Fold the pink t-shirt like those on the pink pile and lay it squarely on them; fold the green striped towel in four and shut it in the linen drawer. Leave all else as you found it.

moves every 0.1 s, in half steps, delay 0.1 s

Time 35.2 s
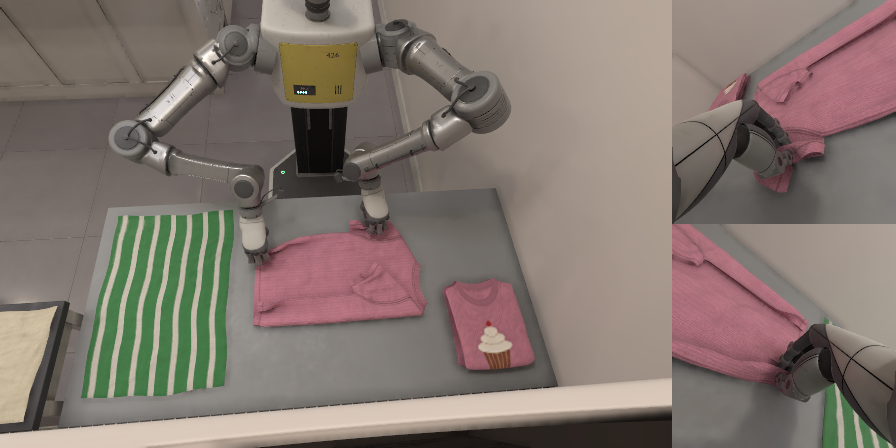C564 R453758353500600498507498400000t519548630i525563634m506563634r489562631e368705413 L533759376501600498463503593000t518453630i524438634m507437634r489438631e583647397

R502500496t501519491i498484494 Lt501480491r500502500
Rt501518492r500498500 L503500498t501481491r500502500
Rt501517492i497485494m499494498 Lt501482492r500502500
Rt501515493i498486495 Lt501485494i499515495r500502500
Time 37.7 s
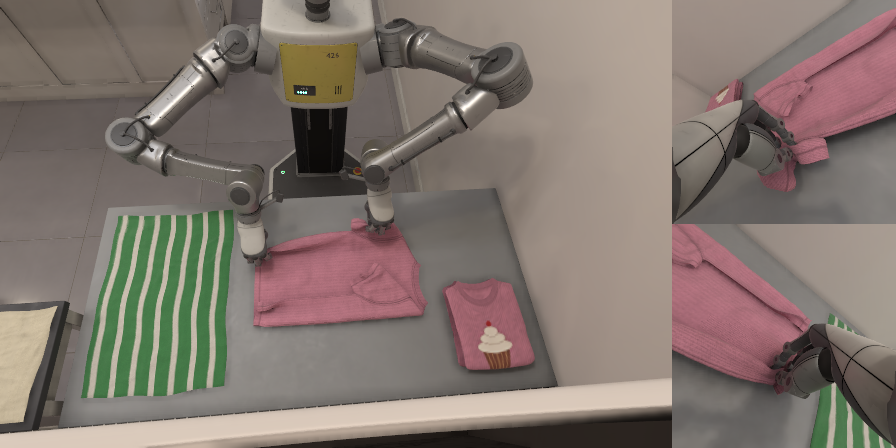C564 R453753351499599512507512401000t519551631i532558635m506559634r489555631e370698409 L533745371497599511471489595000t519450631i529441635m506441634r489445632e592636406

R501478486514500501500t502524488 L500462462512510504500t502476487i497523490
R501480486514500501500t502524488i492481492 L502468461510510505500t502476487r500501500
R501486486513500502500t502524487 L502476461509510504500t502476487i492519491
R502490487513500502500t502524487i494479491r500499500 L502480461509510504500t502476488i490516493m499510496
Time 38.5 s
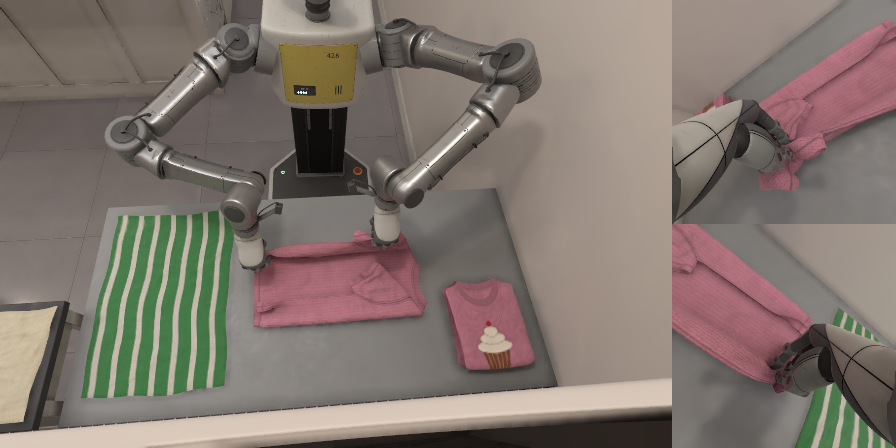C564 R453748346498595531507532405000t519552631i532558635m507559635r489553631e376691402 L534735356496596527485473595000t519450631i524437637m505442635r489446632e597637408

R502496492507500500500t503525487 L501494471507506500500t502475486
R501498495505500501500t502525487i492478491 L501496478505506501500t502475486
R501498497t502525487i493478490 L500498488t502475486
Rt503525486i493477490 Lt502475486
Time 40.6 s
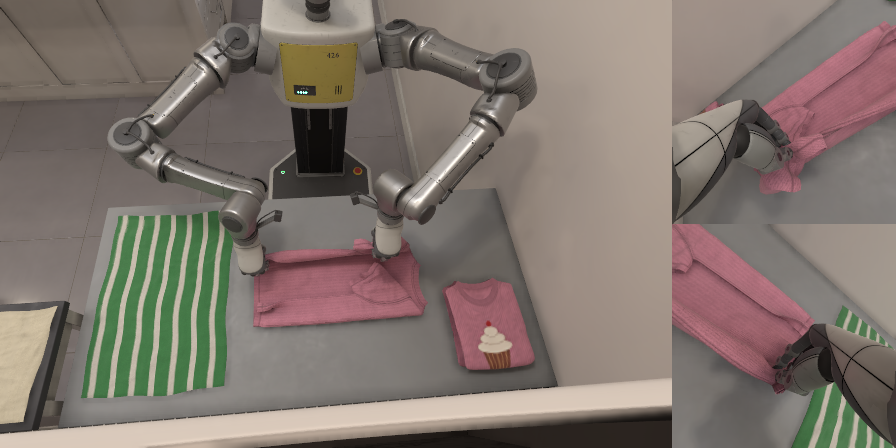C564 R453748344497593537506537407000t519552632i528561637m505558636r489552631e379690400 L534734349496595532491467594000t519449631i523437637m505442635r489446632e596640406

R500500496504500500500t503526485 L500504481507506500500t502475486
R501500495505500501500t503526485 L500506477507506500500t502475487
R501500495507500500500t503526485 L502508476507506500500t502475487
R503500493507500500500t503526485 L501510474508508502500t502476487
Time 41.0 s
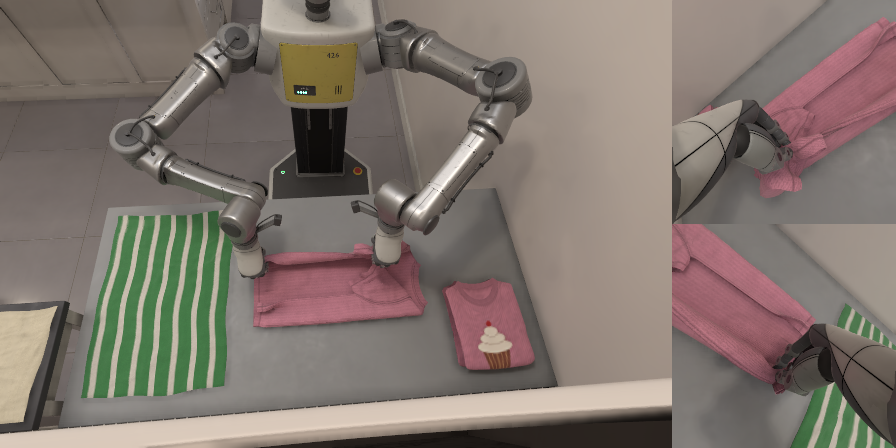C564 R453748343497591541506541409000t519552632i528561637m505558636r489552631e380690399 L534735345498593537494463593000t519449631i523436637m505442635r489446632e595643404

R500500493509500499500t503526485 L501512474508508502500t502475487
R500502493510500501500t503526485 L502514473507508500500t502476487
R500504493510500501500t503526485 L501516474509508499500t502476487
R500506493508500502500t503526485 L501518474509508499500t502476487
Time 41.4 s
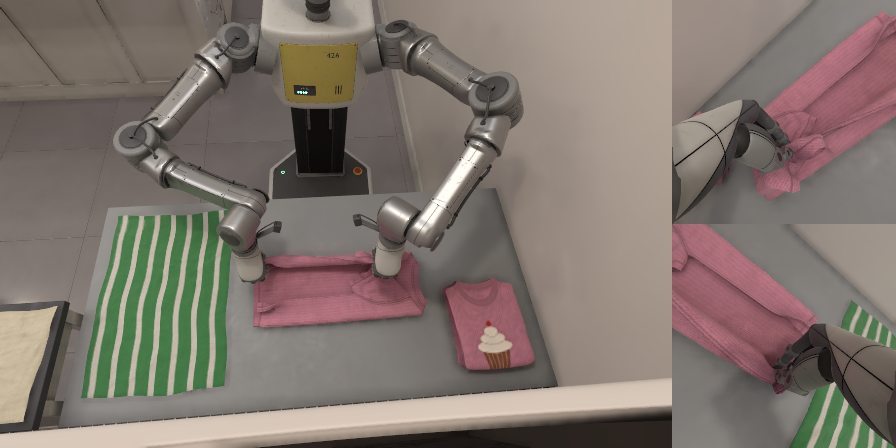C564 R453749341497588547506547412000t519552632i528561637m505558636r489552631e383690398 L534738339500590543500457590000t519449631i522436637m505442635r489446632e592650400

R500506493508500502500t503526485 L500524477509508499500t502476487
R500506493510500501500t503526485 L501526478507508500500t502476487
R503506493510500501500t503526485 L499528479507506500500t502476487
R500508493510500501500t503526485 L502528480507506500500t502476487
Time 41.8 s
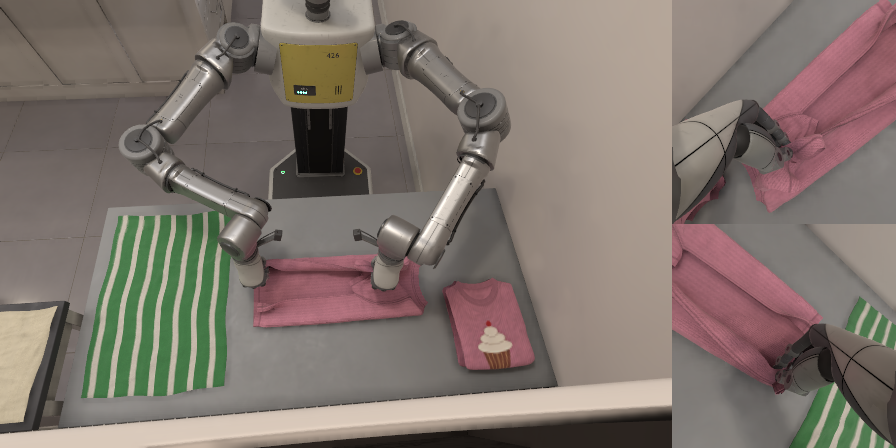C564 R453750339496585553506553416000t519552632i528561637m505558636r489552631e386690395 L534743334503587549505451587000t519449631i522436637m505442635r489446632e588657396

R501508495507500500500t503526485 L500526484507506500500t502476487
R500508496507500500500t503526485 L501524486506506499500t502476487
R500508496507500500500t503526485 L500522488506506499500t502476487
R500508496505500501500t503526485 L499522491506504499500t502476487
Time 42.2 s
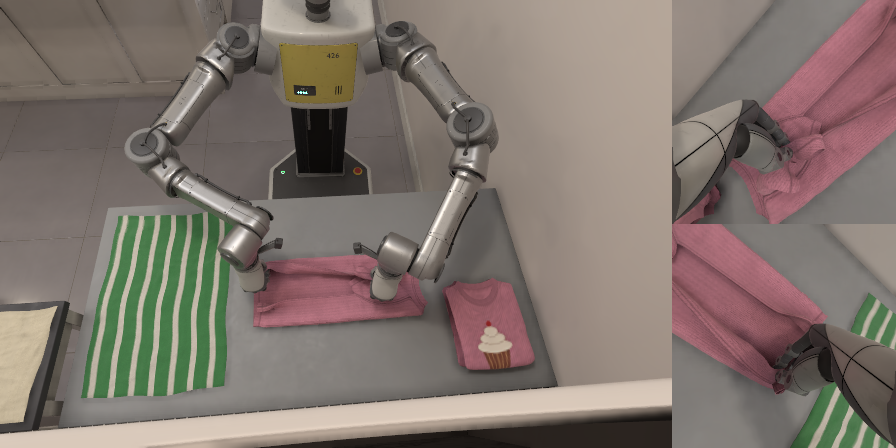C564 R453752338496581558506558419000t519552632i528561637m505558636r489552631e390691394 L535748330505584554508446584000t519449631i522436637m505442635r489446632e583664393

R501508497505500501500t503526485 L500520493504504500500t502476487
R500506500t503526485 L499514494t502476487
R500504500503500501500t503526485 L501508497502502499500t502476487
Rt503526485 Lt502476487
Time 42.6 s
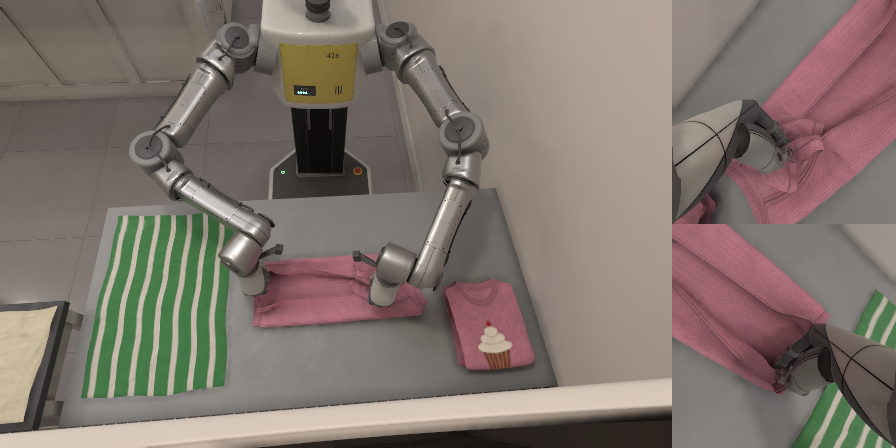C564 R453754337496579561505561421000t519552632i528561637m505558636r489552631e393692392 L535752328507582556510443582000t519449631i522436637m505442635r489446632e580669391

Rt503526485 Lt502476487
Rt503526485 Lt502476487
Rt503526485 Lt502476487
Rt503526485 Lt502476487
Rt503526485 Lt502476487
Rt503526486 Lt502476487
R499496503497500499500t502521489i493480491m501491495r500501500 L502496503498500501500t502480490i499523491m501507496r500499500
R499494503496500500500t500508497i495487495m501495498r500504500 L502496503496500500500t500493497i500514495m501503498r500497500
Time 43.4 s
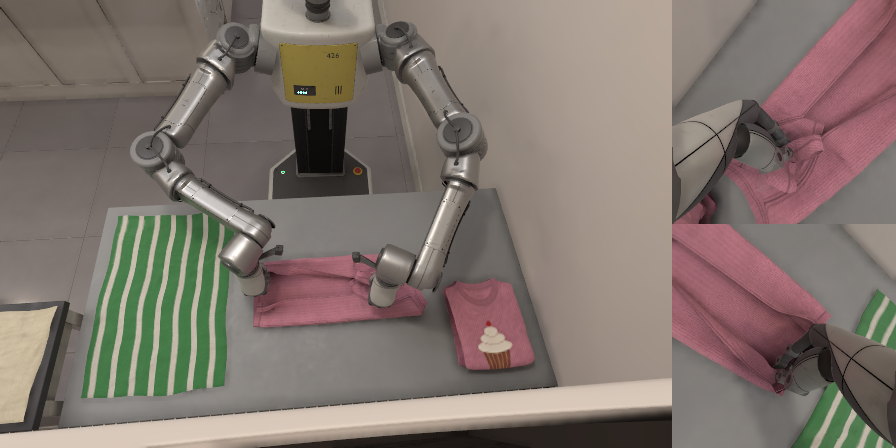C564 R453754337496579561505562421000t519552632i528561637m505558636r489552631e393692392 L535752328507582557510443581000t519449631i522436637m505442635r489446632e579670390

R500494504493500500500t498492502i497498498m501502499r500508500 L499494503494500501500t498509502i502504498m501496500r500492500
R500494504493500500500t498490503i498497499m500500499r500505500 L499494503492500502500t498510503m500498500r500495500
R499496503492500498500t498487503i498498498m500504500r500506500 L501494502491498501500t497514504i501501499m500495501r500493500
R501494502492500498500t498491502i499498499m500501500r500502500 L501496502491498501500i501499500m500498501r500497500
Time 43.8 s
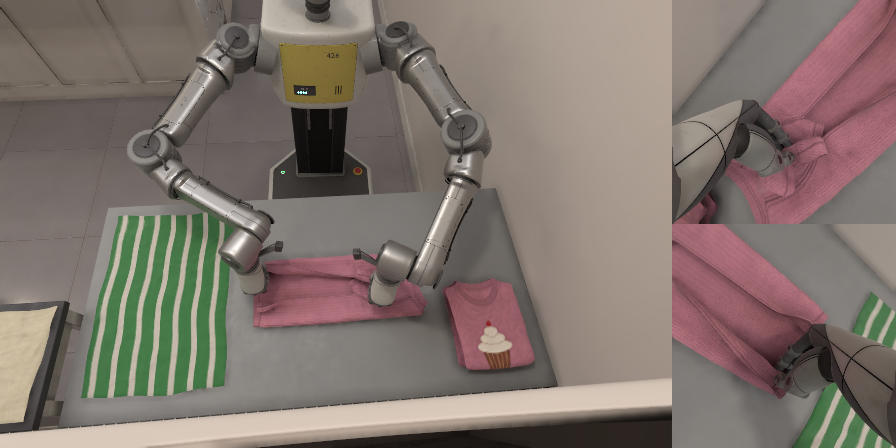C564 R453754337496582558506558419000t517544634i525560636m506559635r489558631e391692393 L535752328506585553511447584002t517457633i524440635m506439635r489440632e581668391

R501496502490500499500t499493500i500503499m500504500r500505500 L499496503491498501500t499506500i500495500m500495500r500495500
R501496502488500500500t500500499i500502500m500501500r500501500 L501496502489498502500t500499499i500499500m500501500r500500499e508490505
R500496500488500500500t500499499i500504500m500503500r500504500 L503496501489500502500t500501499i500497500m500498500r500497500
R500496500488500500500t500501500i500502501r500502500 L501494502489500502500t500501500i500499500r500499500
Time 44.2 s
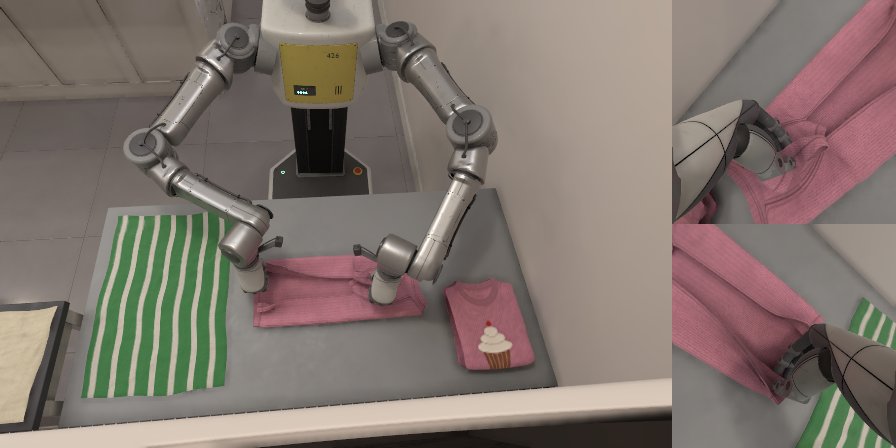C564 R453753337496586551506552415008t516538634i525562635m506562635r489562631e389692394 L535752328505588547510453588011t516463634i525436635m506436635r489436631e583666392

R501496502487500498500t499496500i500505500m500505500r500505500 L500496500488498500500t499504500i500495500m500495500r500495500
R499498503487500498500t500499500i500501500m500501500r500501500 L500496500487498501500t500501500i500499500m500499500r500499500
R498496501486500499500t499496500i500504500m500504500r500504500 L502496499487498501500t499503500i500496500m500496500r500496500
R500496500486500499500t500499500i500501500m500501500r500501500 L503496501487498501500t500501500i500499500m500499500r500499500
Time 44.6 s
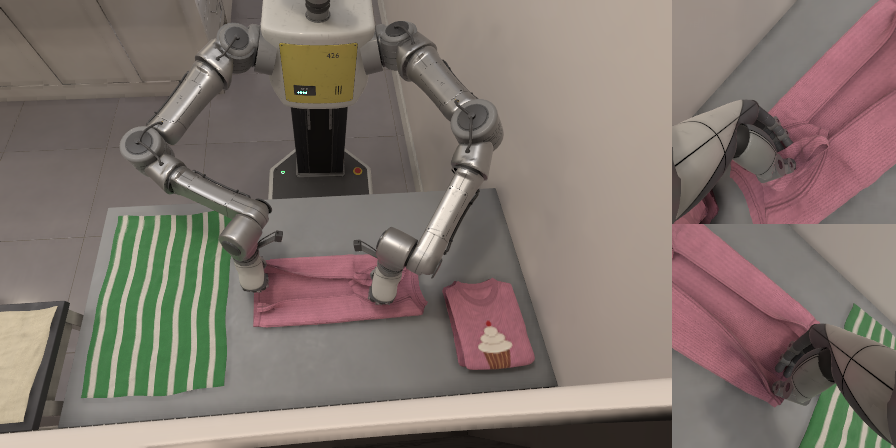C564 R453753336497590544506544410013t516536634i525565635m506565635r489566631e386692396 L535751327504592540509460591017t516466634i525433635m506433635r489432631e586663394

R500498500485500498500t499496500i500504500m500504500r500504500e488500507 L502498499485498502500t499504500i500496500m500496500r500496500
R500498500485500498500t499494500i500506500m500506500r500506500 L502498499485498502500t499506500i500494500m500494500r500494500
R500498500483500499500t498491500i500509500m500509500r500509500 L501498497485498502500t499508500i500492500m500492500r500492500
R502498499480500498500r500507500 L501498497482498501500
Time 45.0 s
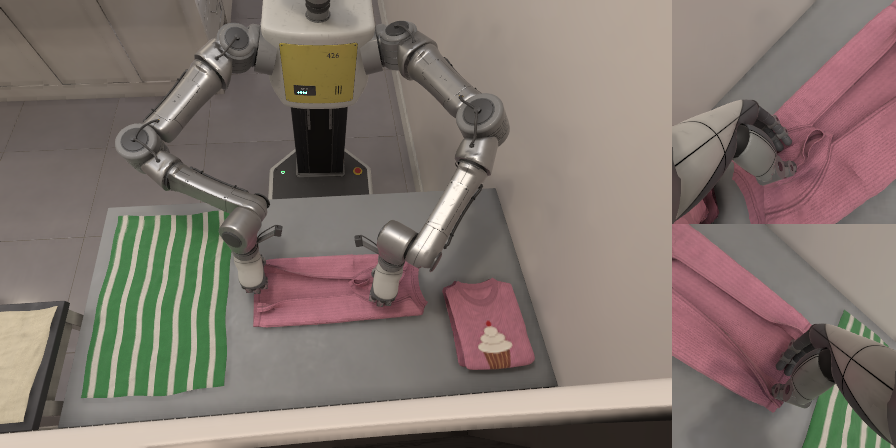C564 R453753335498594533507534406025t515530634i525571635m506571635r489572631e382692398 L535751326502595530508470595028t515471634i525427635m506427635r489427631e588660395

R501500497476500498500 L501498495479496501500
R499500494474500499500 L502498492478496502500
R500502493474500499500 L501500490478496502500
R500504493475500497500 L502500487478496502500
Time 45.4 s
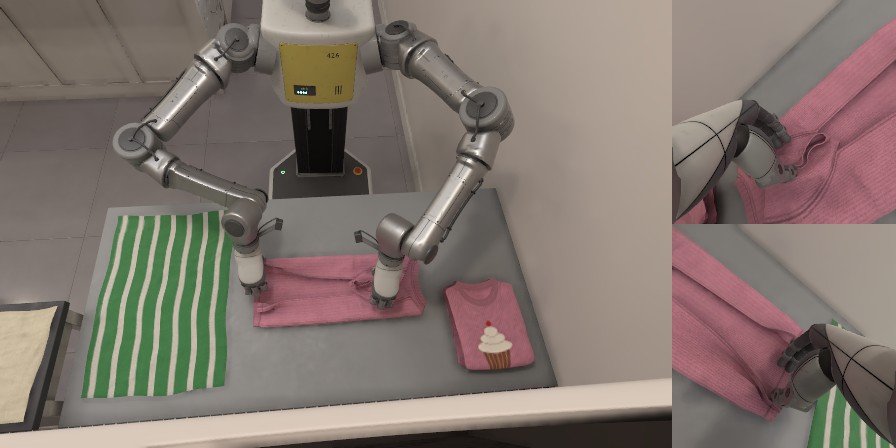C564 R453753333498599517507517402035t514525634i525576635m506576635r489577631e379695401 L535752324501599516506484598036t514475634i525423635m506423635r489423631e589656397

R502504492475500497500 L501500486477496500500e482484497
R501502490476500498500 L502500485477496500500e478486495
R500502488478500499500 L502500485481496500500e481490495
R500500488483500499500 L504500484484496500500
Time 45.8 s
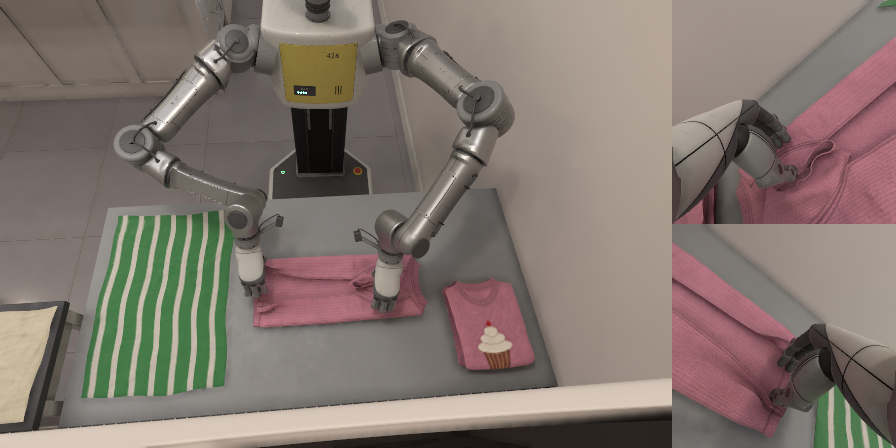C564 R454754330500600500507500400035t514525634i525576635m506577635r489577631e376700404 L535752319500600500504500600036t514475634i525423635m506423635r489423631e587652397

R503500489486500499500 L502500485488496500500
R503500489487500498500 L500498484491496501500
R502500487489500497500 L501496483491496501500
R499498487490500499500 L502496485491498501500
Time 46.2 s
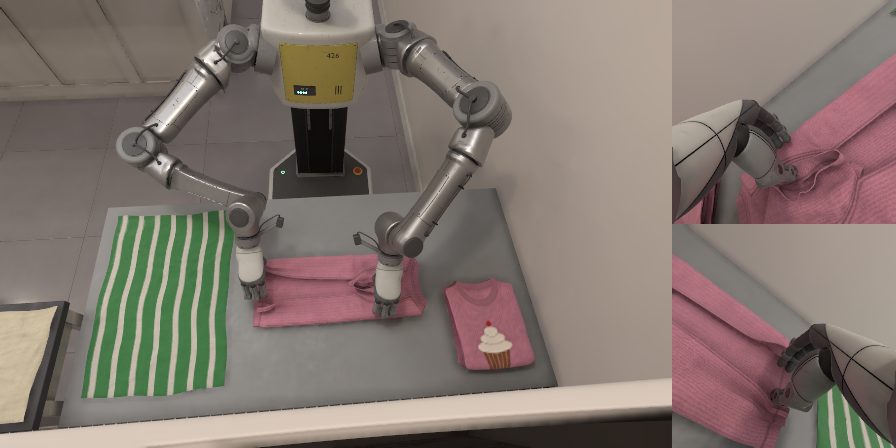C564 R454754327501600490507490401035t514525634i525576635m506577635r489577631e376703405 L536752315500600493501507600036t514475634i525423635m506423635r489423631e585652396

R501496486490500499500 L502498485493498500500
R502498487491500501500 L503498482493498500500
R502498485493500500500 L502496480493496500500
R502498485493500500500 L501496483
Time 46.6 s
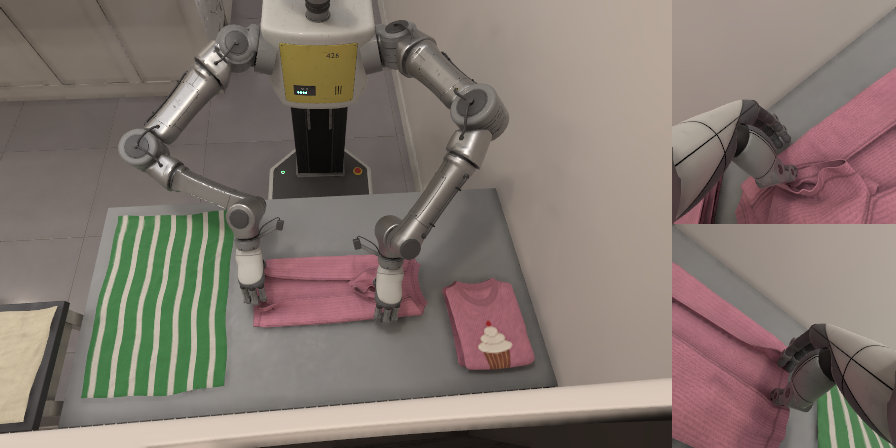C564 R454754323501599484507484402035t514525634i525576635m506577635r489577631e376705406 L536752311500599488499512599036t514475634i525423635m506423635r489423631e584653395

R501496486493500500500 L501496483496498500500
R501496486 L503496482496498500500
R502496485497500499500 L503496482497498499500
R502494485497500499500e511498491 L503496482497498499500
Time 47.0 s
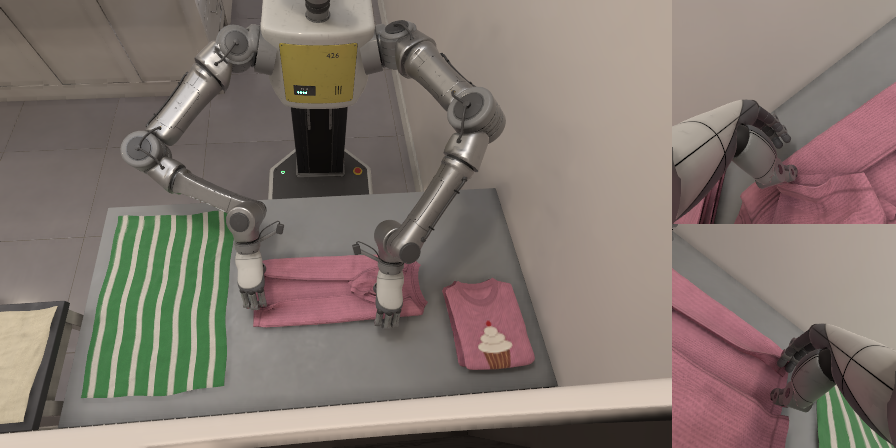C564 R454754320501598481507480402035t514525634i525576635m506577635r489577631e377706405 L536751307500599485497515599036t514475634i525423635m506423635r489423631e582654394

R503496489e507496493 L502498487
hold
hold
R499496503
hold
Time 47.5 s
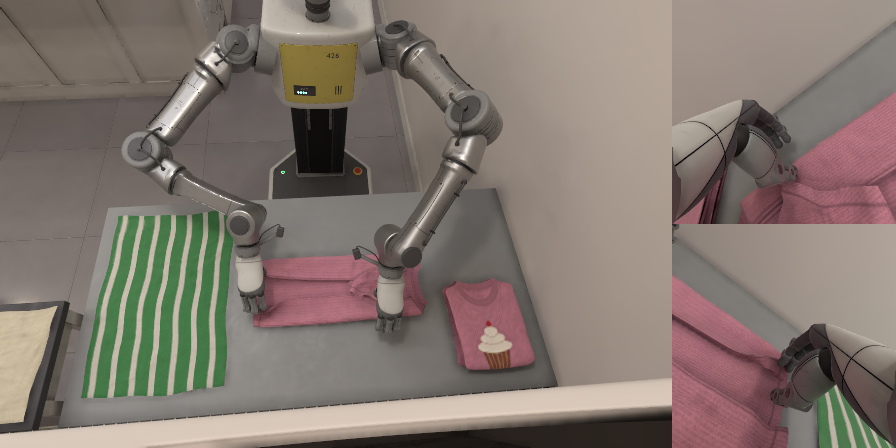C564 R454754317501598480507479402035t514525634i525576635m506577635r489577631e378706404 L536751304500599484497516599036t514475634i525423635m506423635r489423631e581656393

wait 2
R502492499500496500500 L499488505502496499500
R501486497503492501500t500499500i500501500m500501500r500501500 L497478511504494500500t500501500m500499500r500499500
R500480496505488501500 L494472513505492501500
R500480493507486500500t500499500i500501500 L493472516505490501500i500499500m500499500r500499500
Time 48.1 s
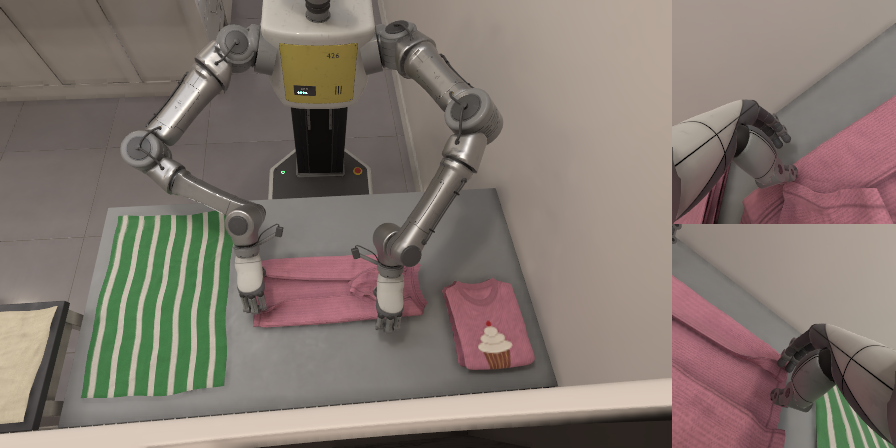C564 R454753317502598480510480402035t514525634i525577635m506577635r489577631e378704404 L536749305501599485495515599036t514476634i525423635m506423636r489422631e581654394

R502476492505484501500t500499500 L492470517505488501500t500501500
R500476493505482501500t500499500i500501500m500501500r500501500 L492468517506488499500t500501500i500498500m500499500r500499500
R500476493507478500500 L489474521506488499500
R501476490507478500500t500499500i500501500m500501500r500501500 L485478521504486500500t500501500m500499500r500499500
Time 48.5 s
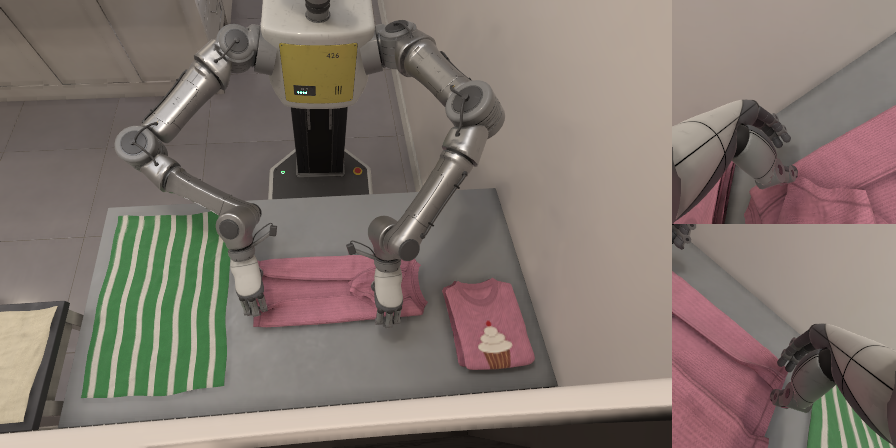C564 R454749315503599485521485403037t514524634i525578635m506578635r489578631e377699403 L535744308501599490487511599038t514477634i525422635m506422636r489421631e580650395

R501478490505476501500t500499500 L483484522504484502500t500501500
R501480490504474502500t500498500i500501500m500501500r500501500 L483486522503484501500t500502500i500499500m500499500r500499500
R501482490504472502500 L481486526503484501500
R503484489504470502500i500501500m500501500r500501500 L477486528503482501500i500499500m500499500r500499500
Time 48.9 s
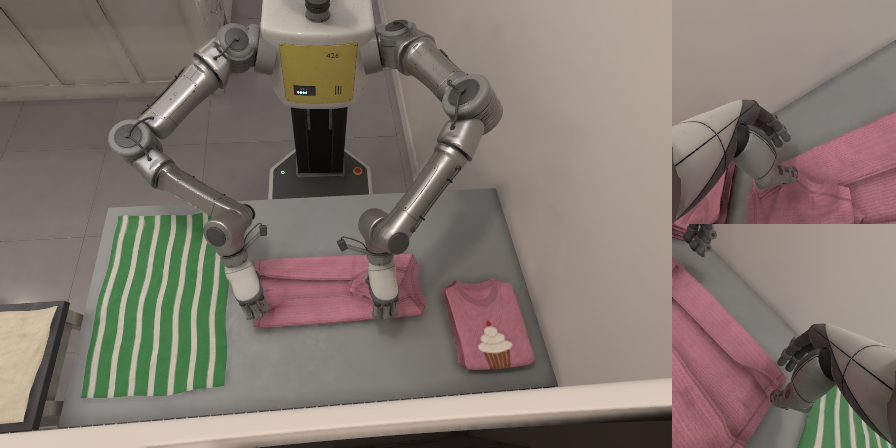C564 R454745313504599490537489408040t514523634i525579635m507579635r489579631e377692402 L531740312502600492477508597041t514478634i525421635m506421636r489420631e577646395

R503484489504470502500i500501500m500501500r500501500 L474488527503482501500
R503484489503470501500t500499500i500501500m500501500r500501500e515468486 L473488528503482501500t500501500i500499500m500499500r500499500
R501486490503468501500i500501500m500501500r500501500e518468484 L473490528503482501500r500499500
R501486490502466503500t500498500i500501500m500501500r500501500 L470490528503482501500t500501500i500499500m500499500r500499500
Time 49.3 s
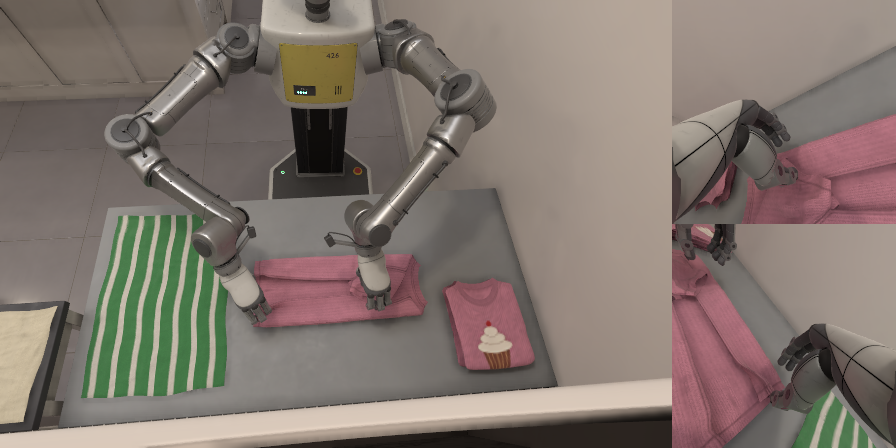C564 R455742311504600494556492418042t514522634i525580635m507580635r489580631e378686400 L526738317502600494464506593043t514479634i525420635m506420636r489419631e572643395

R503486489502466503500i500501500m500501500r500501500 L467490527503482501500t500501500r500499500
R503486489502468503500i500501500m500501500r500501500 L466492528503480501500t500501500i500499500m500499500r500499500e455496495
R503486489501468502500i500501500m500501500r500501500 L466494528503482501500t500501500r500499500
R502490492501466502500t500499500i500501500m500501500r500502500 L466492528502482499500t500501500i500499500m500499500r500499500
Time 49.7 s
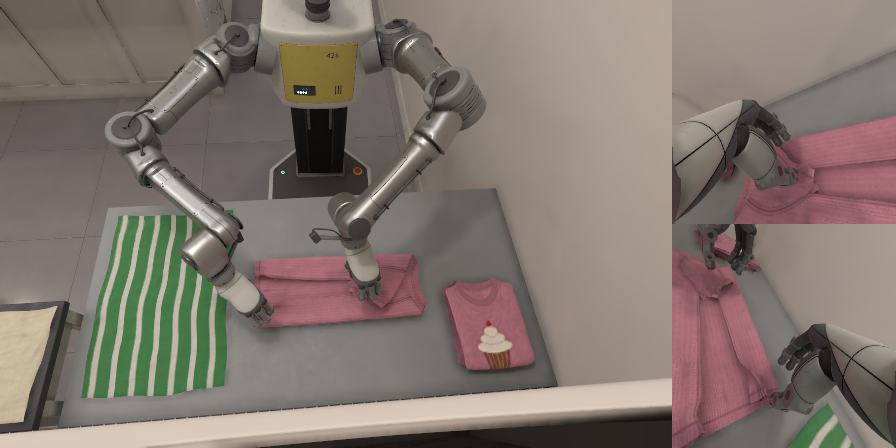C564 R455740308504600496574495433045t514520634i525581635m507581635r489582631e382681397 L519737322502600496452504588045t514480634i525419635m506419636r489418631e565641394

R503492493502468503500i500501500m500501500r500501500 L467494527502482499500t500501500
R505492492502468503500t500499500i500501500m500501500r500501500 L466496525501484502500t500501500i500499500m500499500r500499500
R505494492501470502500t500499500 L465496524501484502500t500501500
R503494493501472502500t500499500i500501500m500501500r500501500 L468496524500486500500t500501500i500499500m500499500r500499500
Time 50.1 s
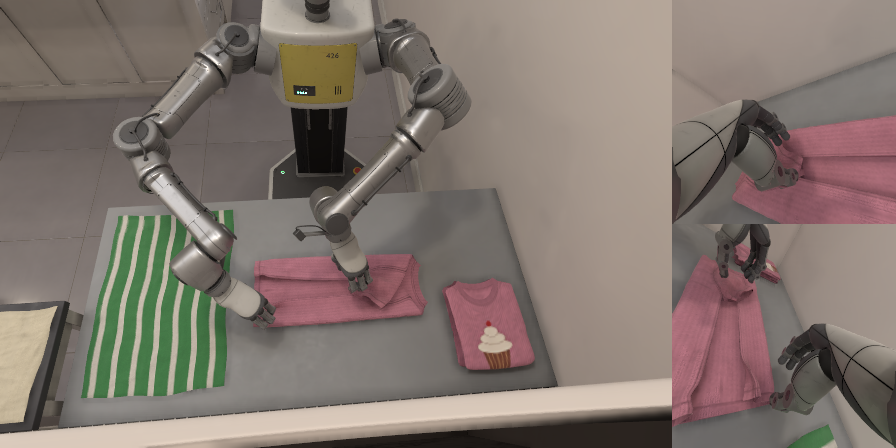C564 R455739306503600498587497452047t513519634i525582635m507582635r489583631e388683394 L512736327502600497442503581047t513481634i525418635m506418636r489417631e557640394

R501494495501474502500 L470496523500486500500
R502494496499476503500t500499500i500501500m500501500 L473498521500488500500t500501500r500499500
R505496497499478503500 L475498517501490502500
R503498498499482503500 L479498515501490502500
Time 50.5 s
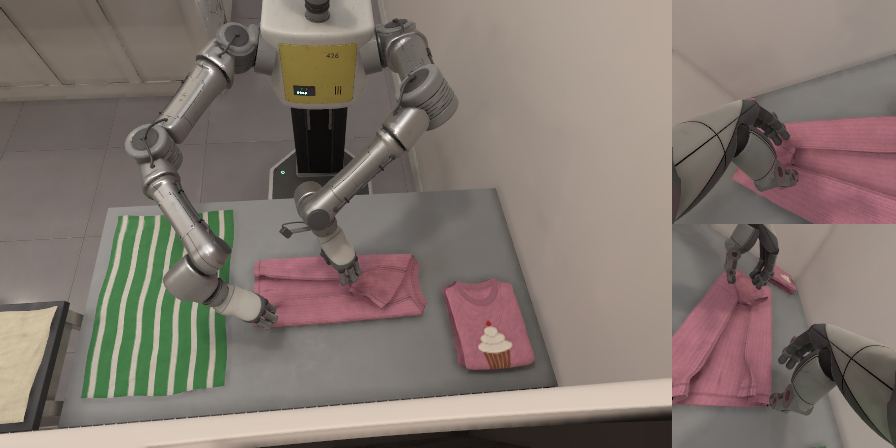C564 R455738304503600499595497469048t513519634i525583635m507583635r489584631e395684390 L505735331502600497434503575048t513481634i525417635m507417636r489416631e550640393

R503498501501490502500 L487498510
R501498502
R501496502500500500500 L502498503
hold
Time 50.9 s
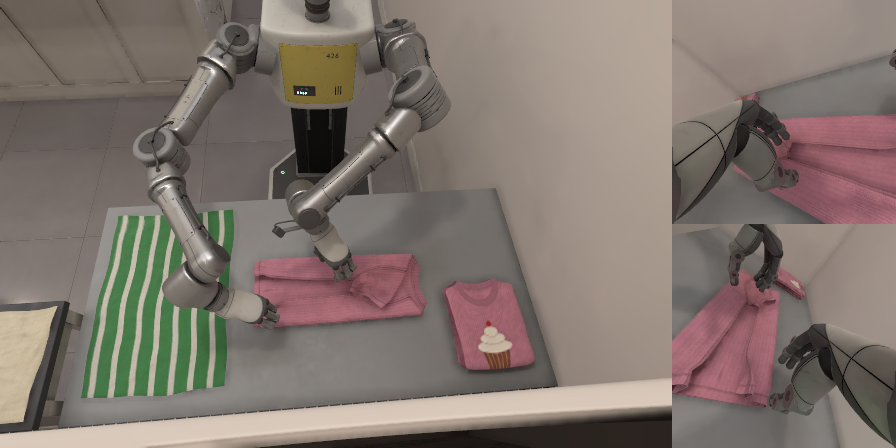C564 R456738304502600500597498477049t513518634i525583635m507584635r489584631e400684389 L502735333501600498431503572049t513482634i525417635m507417636r489416631e547641393

hold
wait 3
R503496505
hold
hold
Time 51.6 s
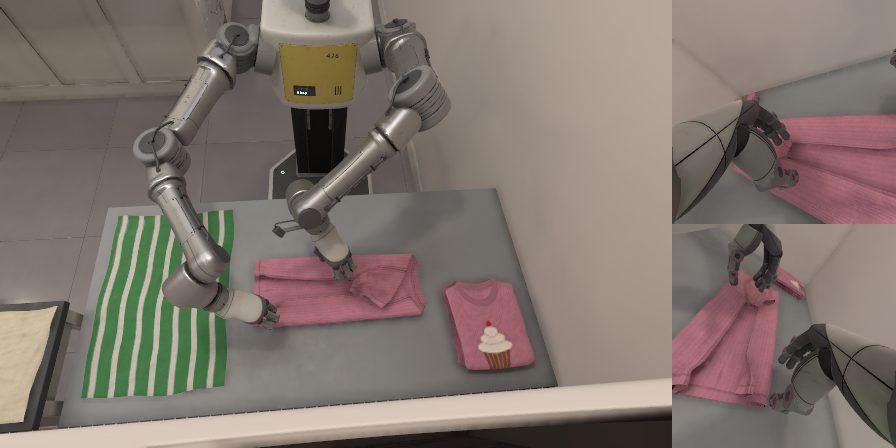C564 R456738303502600500597498477049t513518634i525583635m507584635r489584631e400684389 L502735333501600498431502572049t513482634i525417635m507417636r489416631e547641393

hold
R500498504
L500498504 B500499501
R500498507 B501498502
R498498508 L499498505500502500500 B502497503
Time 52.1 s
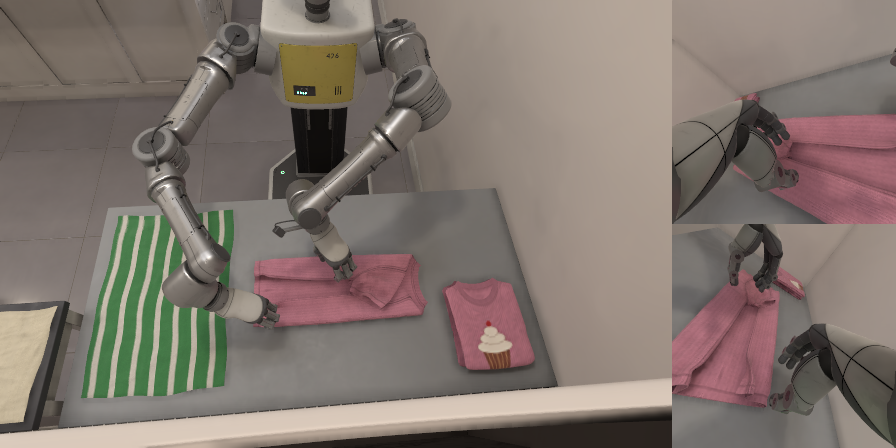C564 R456738304502600500597498477049t513518634i525583635m507584635r489584631e399684389 L502735334501600498430502572049t513482634i525417635m507417636r489416631e547641393

R496498509500502500500 L499498505 B503497504
R496498512 L497498507500502500500 B503496506
R495498515500504500500e487492506 L498498508500502500500 B503495507
R493496516e487492506 L496498509500504500500 B504493507
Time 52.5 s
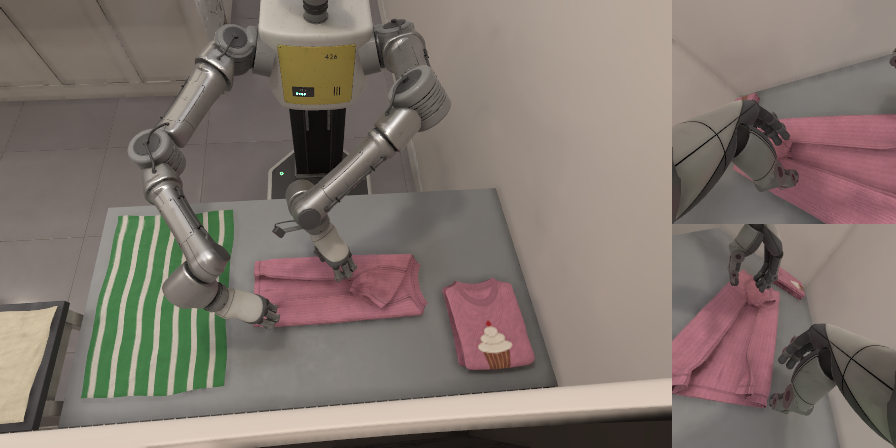C564 R456738304502600500597498478049t513518634i525583635m507584635r489584631e397684387 L502735333502600498430502572049t513482634i525417635m507417636r489416631e547640393

R492496517498504501500e484498508 L495496510500504500500 B504493508
R490498518500504500500 L493498511500504500500 B505492510
R491498520500504500500 L494498513500504500500 B505491511
R489496521500504500500 L495498515500504500500 B506490511
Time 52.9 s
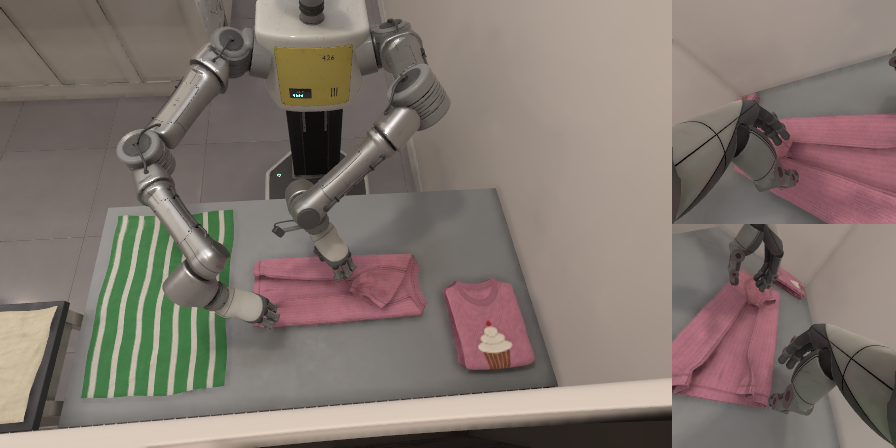C564 R456738304502600499597498477049t513518634i525583635m507584635r489584631e392683386 L502735334502600498431502572049t513482634i525417635m507417636r489416631e547640393

R486498523500504500500 L493498511500504500500 B506490512
R485498525500506500500 L492498514500506500500 B507490513
R488498526500506500500 L493498516500506500500 B508489514
R485498525500506500500 L492498517500506500500 B508488515
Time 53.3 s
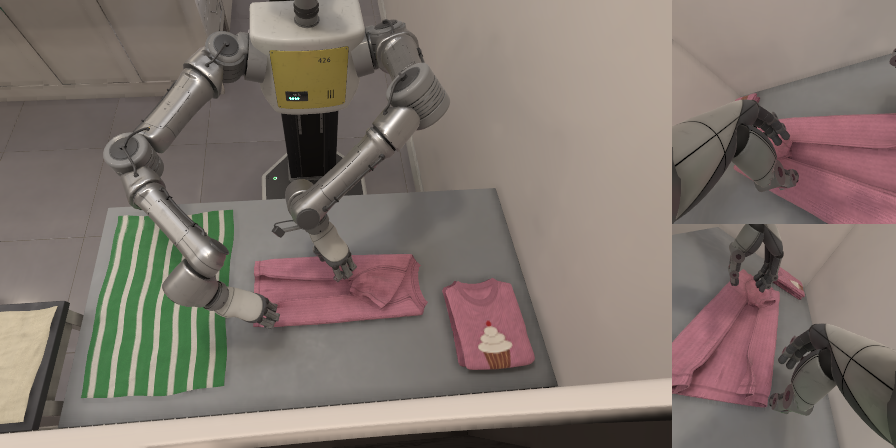C564 R455738304502600499597498477049t513518634i525583635m507584635r489584631e385683383 L502735334502600498431503572049t513482634i525417635m507417636r489416631e546639392

R485498525500506500500 L491500515500506500500 B508487515
R484498528500506500500 L490500518500506500500 B508487516
R483496529500506500500 L490498518500506500500 B509486516
R481498530500506500500 L490498518500508500500 B509486517
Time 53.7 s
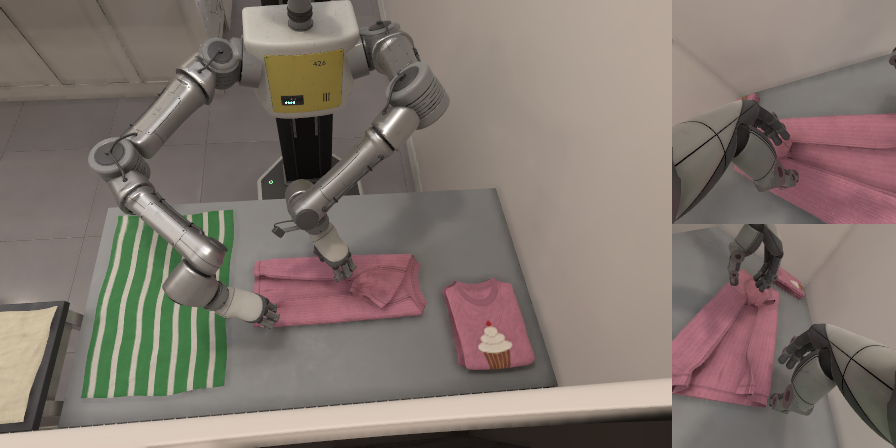C564 R456738304502600499597498477049t513518634i525583635m507584635r489584631e378682378 L502735333502600498431503572049t513482634i525417635m507417636r489416631e545638392

R483498529500506500500 L490498518500508500500 B509485518
R481498530500508500500 L488498519500506500500 B509485518
R482496532500508500500e471490518 L489498521498506501500 B510485518
R480498533502508499500e473488517 L487498522500508500500 B510485518
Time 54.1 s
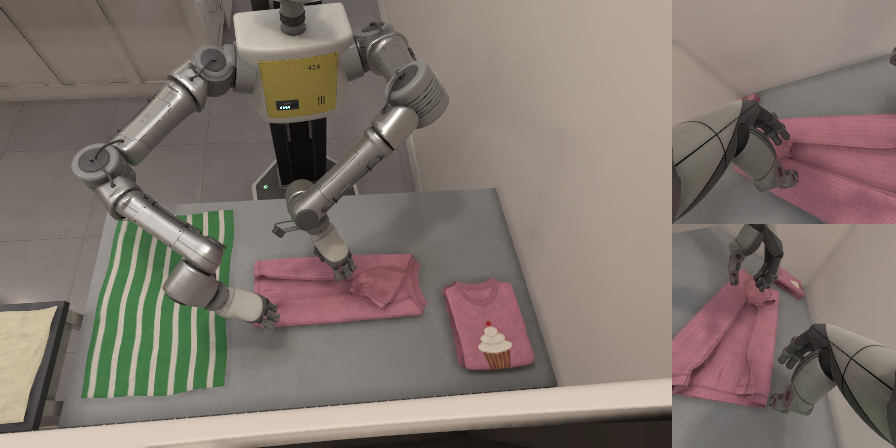C564 R455738304502600499597498477049t513518634i525583635m507584635r489584631e371681373 L502735333502600498431503572049t513482634i525417635m507417636r489416631e544636391

R480498533502506499500 L489498521501508502500 B510485519
R480498533501506502500 L488498519501508502500 B510484519
R480498533501508502500 L486498520500508500500 B510484519
R480498533500508500500 L487498522500508500500 B510484519
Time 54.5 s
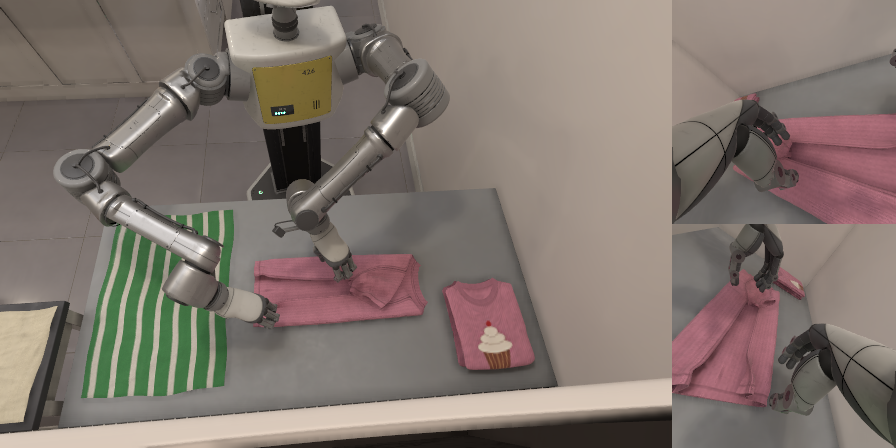C564 R455737304501600499597499477049t513518634i525583635m507584635r489584631e365678366 L502735333501600498431502572049t513482634i525417635m507417636r489416631e544635391

R480500533500508500500 L489498521500506500500 B510485519
R482498532500508500500 L491498520500506500500 B510485519
R482498532500506500500 L490498518500508500500 B509485518
R479498531500506500500 L488498519500508500500 B509485518
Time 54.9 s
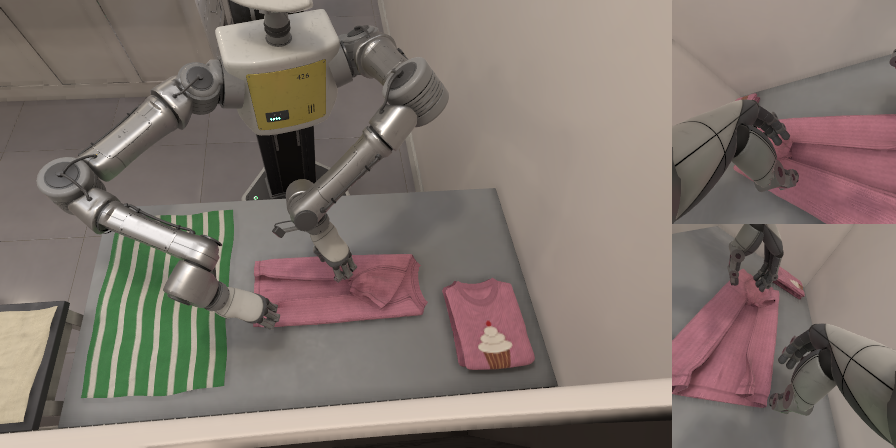C564 R456738304502600499597498477049t513518634i525583635m507584635r489584631e360676360 L502735333502600498431503572049t513482634i525417635m507417636r489416631e543633390

R480498533500506500500 L486498520500508500500e491494501 B509485518
R484496531500508500500 L487500522500506500500 B509486518
R483498529500508500500 L490500518500506500500 B509486517
R484498528500506500500 L492498517500506500500 B509487516
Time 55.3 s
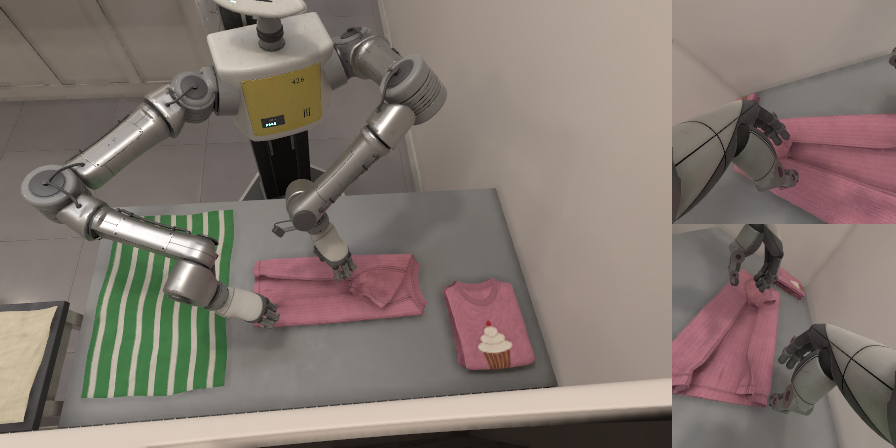C564 R456738304502600499597498477049t513518634i525583635m507584635r489584631e356674353 L502735334502600498431503572049t513482634i525417635m507417636r489416631e541632389

R483498527500506500500 L492498517500506500500 B509487516
R483498527502506499500 L490498518500506500500 B508488515
R485498525501506502500 L490498518500506500500 B507488514
R485498525500504500500 L491496515500506500500 B507488514
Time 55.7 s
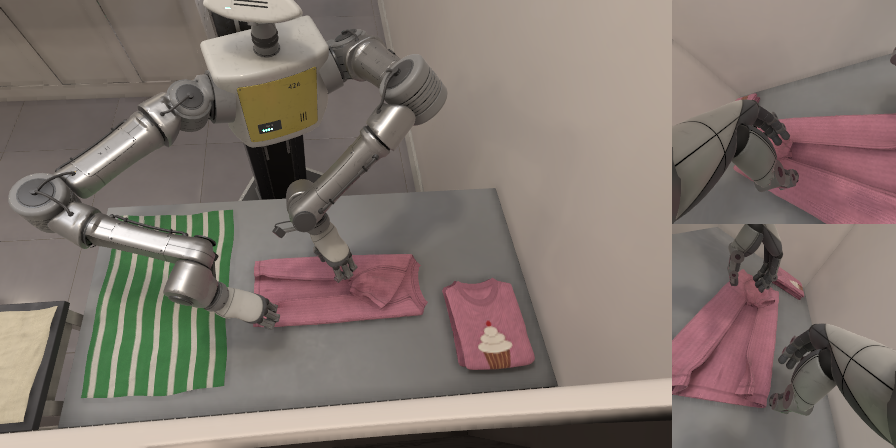C564 R456738304502600499597498477049t513518634i525583635m507584635r489584631e352673347 L502735333502600498431503572049t513482634i525417635m507417636r489416631e541631388

R487498524500504500500 L492498514500506500500 B507489513
R487500522500504500500e486492511 L492500514 B507490512
R491498520500506500500e489492509 L494500513500504500500 B506491511
R491496520 L494498513500504500500 B505492510
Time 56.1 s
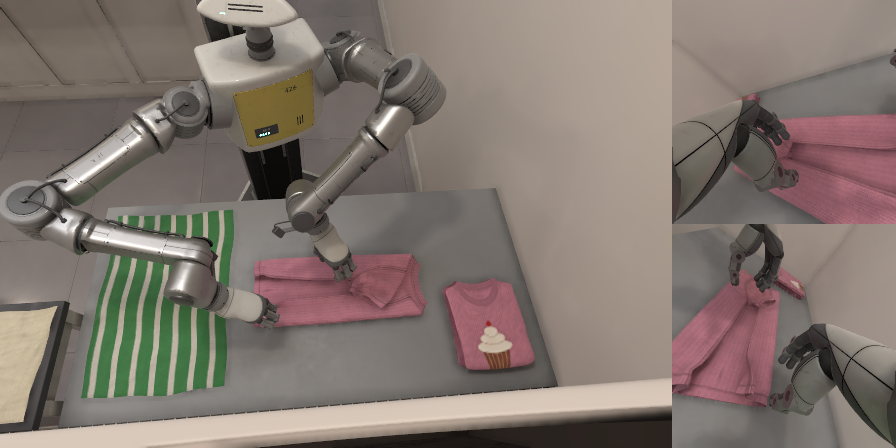C564 R456738304502600499597498477049t513518634i525583635m507584635r489584631e350672342 L502735333502600498430503572049t513482634i525417635m507417636r489416631e540630387

R491498520500504500500 L493498511500504500500 B504492509
R491498515 L495496510 B504493508
R492498514500502500500 L496498509498504501500 B504494508
R495498510500502500500 L497500507 B504495506
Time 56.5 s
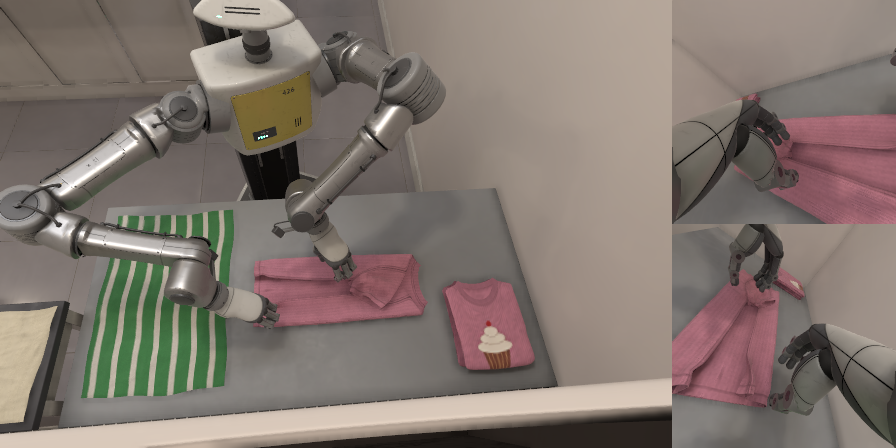C564 R455738304502600499597498477049t513518634i525583635m507584635r489584631e349671338 L502735333502600498430503572049t513482634i525417635m507417636r489416631e539629387

R497498511 L500500507501502502500 B503496505
R496498509501502502500 L497498507 B502497504
L497498507500502500500 B501498503
R499496505
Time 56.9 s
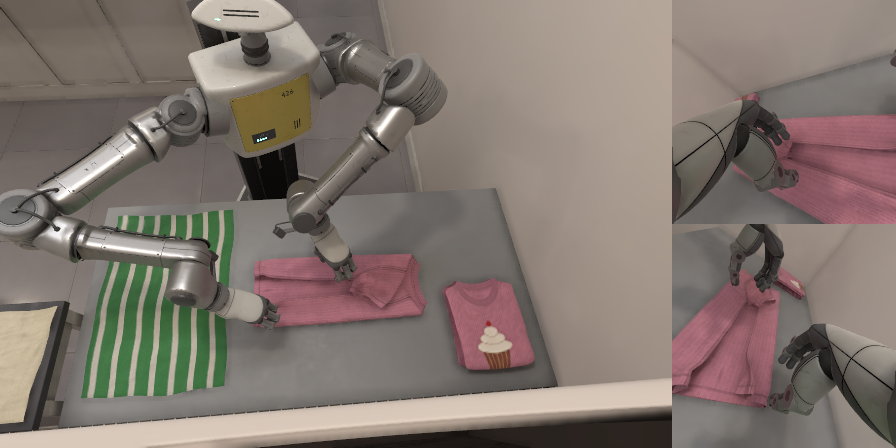C564 R456738304501600500597499477049t513518634i525583635m507584635r489584631e348670336 L502735333501600498430502572049t513482634i525417635m507417636r489416631e540629386

hold
hold
L499498503
R502498503500496500500 L489498505500496500500
R502498503500492500500 L478498506500494500500
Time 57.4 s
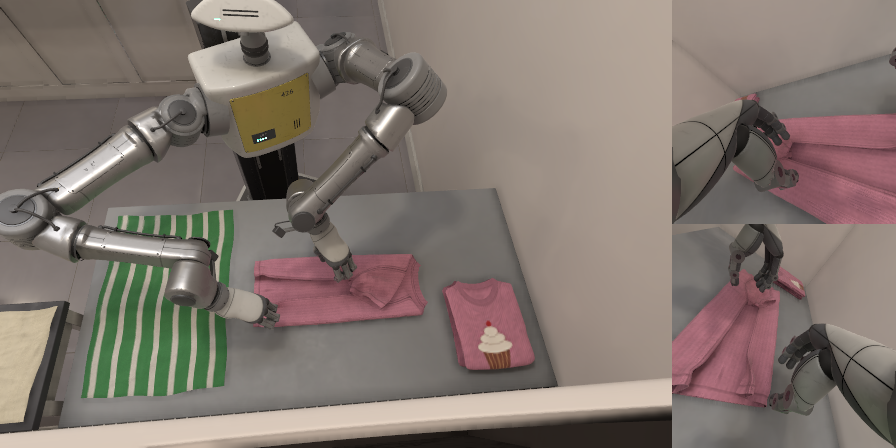C564 R456738304501600500597499477049t513518634i525583635m507584635r489584631e348670336 L502735333502600498431502572049t513482634i525417635m507417636r489416631e540629386

R502498503500490500500 L470500509500490500500
R503500505499490498500r500501500 L466500509500488500500i500499500
R505502504499488498500 L461500510500488500500
R505502504500488500500 L460502511500488500500
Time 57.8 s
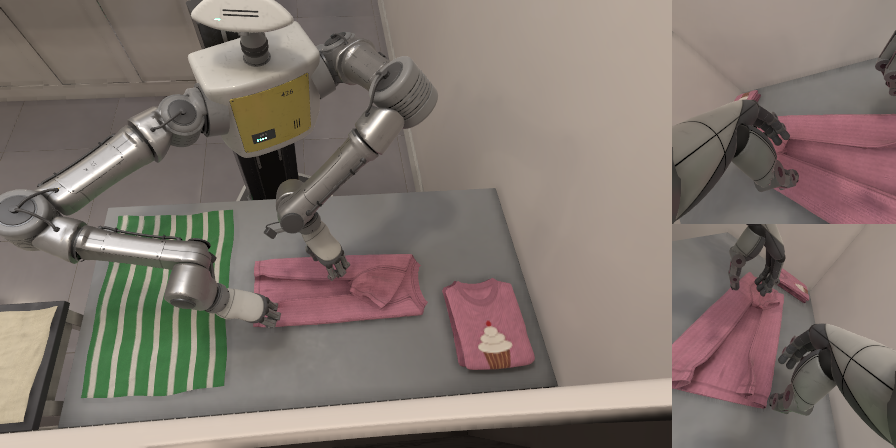C564 R456738304502600500599498484049t513518634i525583635m507584635r489584631e349670335 L497736334502600498426502568049t513482634i525417635m507417636r489416631e534629384

R505504504500486500500 L455504511500486500500
R504506507500486500500 L455506511500486500500
R504508507500486500500 L452506510500486500500
R506508506500486500500t500499500i500501500m500501500 L452508510498484501500t500501500m500499499r500499500
